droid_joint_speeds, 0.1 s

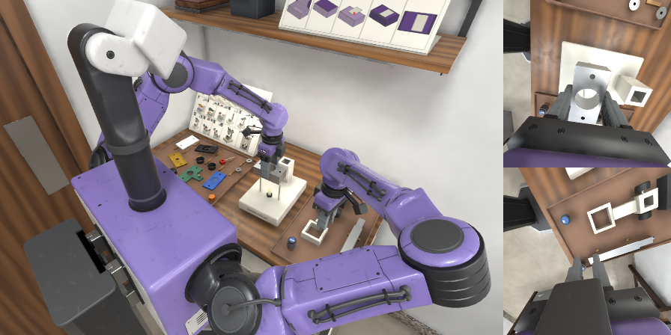R joints 130 43 51 115 -43 -84 -8, 451 -171 172, 0 0 -100, 100 0 0, 22. L joints 149 -11 15 97 17 -59 -43, 502 96 174, -1 1 -100, 97 22 0, 52. Torso joints 824. Base. Camera -64 -403 812, 53 55 -64, 72 -69 0

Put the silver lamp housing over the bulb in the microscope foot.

[-0.01, 0.00, 0.00, -0.01, 0.00, 0.00, -0.01, 0.76, -0.04, -0.01, 0.00, -0.03, -0.01, 0.00, 0.00, 0.56, 0.000, 0.000, 0.000, 0.00]
